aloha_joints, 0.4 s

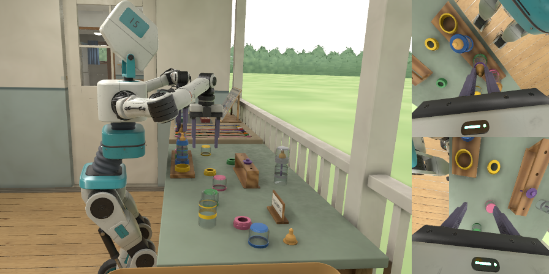R joints 105 72 -85 121 -76 104 -30, 358 -317 176, 0 1 -100, 99 -17 0, 78. L joints 108 22 -88 115 110 -91 -37, 328 41 174, 0 0 -100, -75 66 0, 24. Torso joints 327. Base. Camera 24 -1574 493, 25 94 -21, 97 -25 2
[1.892, 0.392, -1.528, 2.015, 1.913, -1.590, -0.654, 0.19, 1.833, 1.260, -1.487, 2.110, -1.320, 1.810, -0.520, 0.61, 0.327, 0.000, 0.000, 0.000]

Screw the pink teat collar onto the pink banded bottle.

[1.885, 0.392, -1.533, 2.019, 1.904, -1.585, -0.652, 0.18, 1.760, 1.444, -1.477, 1.952, -1.439, 1.826, -1.051, 0.61, 0.327, 0.000, 0.000, 0.000]
